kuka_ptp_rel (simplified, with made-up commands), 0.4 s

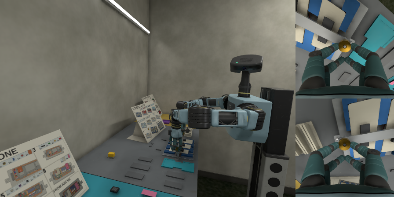R joints 73 56 -78 116 80 -92 -20, 426 -204 67, 0 0 -100, 20 98 0, 23, tips 18 -20 131, 19 19 131, -19 7 127, -19 -7 127. L joints 96 36 -104 108 91 -79 8, 432 101 64, -1 0 -100, -45 89 0, 22, tips 19 19 131, 19 -20 131, -19 -7 127, -19 8 127. Torso joints 642. Base. Camera 336 1069 521, 28 -95 -15, -96 -28 2

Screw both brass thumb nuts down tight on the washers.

R: PTP_REL {A1 -2.40, A2 3.17, A3 1.92, A4 3.02, A5 -0.41, A6 0.09, A7 48.95}
R: GRIP(7.5)
L: PTP_REL {A1 -0.70, A2 -2.77, A3 0.61, A4 -0.79, A5 -0.32, A6 -0.06, A7 -48.48}
L: GRIP(7.6)
SET_torso({t1 1.1})
